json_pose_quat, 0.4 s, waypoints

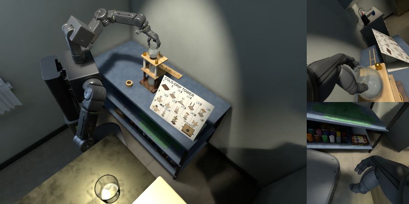R 53 -296 476, -18 36 -91, 91 -28 -29, 34, tips 12 16 105, 20 63 105, 6 62 105, -8 34 55, -18 33 50. L 567 91 1175, 5 -8 -100, -73 68 -9, 42, tips 14 -10 104, 20 -64 105, 5 -64 105, -9 -36 47, -18 -35 43. Base. Camera 47 -923 1952, 30 55 -78, 90 -43 4
{"right": {"position": [0.053, -0.296, 0.476], "rotation": [0.205, -0.801, -0.562, -0.030], "gripper": 0.034, "thumb": [0.012, 0.016, 0.105], "index": [0.020, 0.063, 0.105], "middle": [0.006, 0.062, 0.105], "ring": [-0.008, 0.034, 0.055], "little": [-0.018, 0.033, 0.050]}, "left": {"position": [0.567, 0.091, 1.175], "rotation": [0.005, -0.397, 0.916, -0.048], "gripper": 0.042, "thumb": [0.014, -0.010, 0.104], "index": [0.020, -0.064, 0.105], "middle": [0.005, -0.064, 0.105], "ring": [-0.009, -0.036, 0.047], "little": [-0.018, -0.035, 0.043]}, "base": [0.000, 0.000, 0.000]}

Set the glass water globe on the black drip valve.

{"right": {"index": [0.020, 0.062, 0.105], "ring": [-0.008, 0.033, 0.056], "little": [-0.017, 0.033, 0.050]}, "left": {"position": [0.566, 0.091, 1.161], "rotation": [0.003, -0.398, 0.916, -0.046], "gripper": 0.027, "thumb": [0.016, -0.047, 0.092], "index": [0.018, -0.045, 0.100], "middle": [0.004, -0.045, 0.098], "ring": [-0.009, -0.037, 0.047]}}
